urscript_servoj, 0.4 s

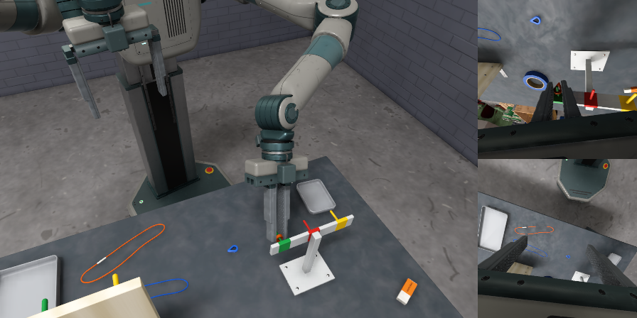R joints 116 47 -90 120 -65 97 -105, 476 -218 383, 0 0 -100, 0 100 0, 128. L joints 88 15 -100 82 -117 53 -106, 779 -55 149, 49 -30 -82, 16 95 -25, 17. Torso joints 782. Camera 1052 -327 762, -59 38 -71, 54 84 0
servoj([2.0310, 0.8166, -1.5750, 2.0950, -1.1320, 1.6945, -1.8354]) # right
rq_move(0) # right
servoj([1.5351, 0.2561, -1.7457, 1.4393, -2.0351, 0.9205, -1.8493]) # left
rq_move(221) # left
set_torso([0.782])

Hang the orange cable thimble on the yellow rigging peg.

servoj([1.5377, 0.2679, -1.7465, 1.4699, -2.0488, 0.9275, -1.8275]) # left
rq_move(237) # left
